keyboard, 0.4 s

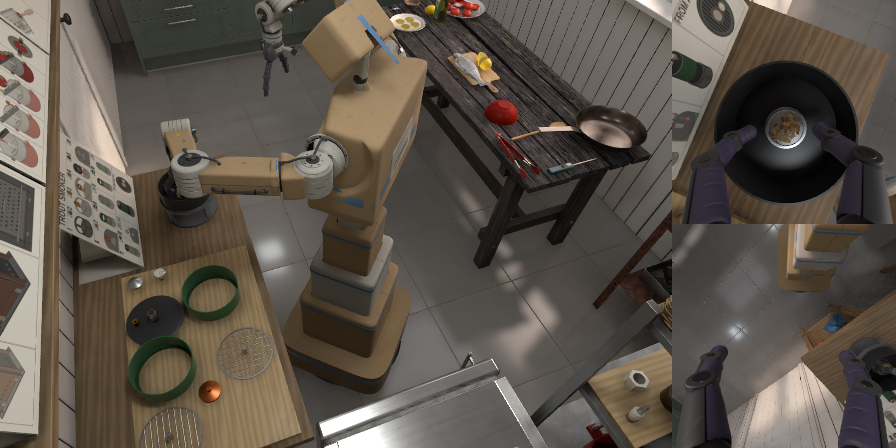R -183 912 1382, 0 100 0, -39 0 -92, 126, tips 0 -74 146, 0 74 147. L -484 1121 1100, -26 93 27, 72 0 70, 65, tips 0 41 146, 0 -40 146. Base. Camera 2148, 1 77 64, 100 -2 0

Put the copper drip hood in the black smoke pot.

L> d10 r32 s62 q8 j1 x20 thumb 0 -9 -1 index 0 10 -1
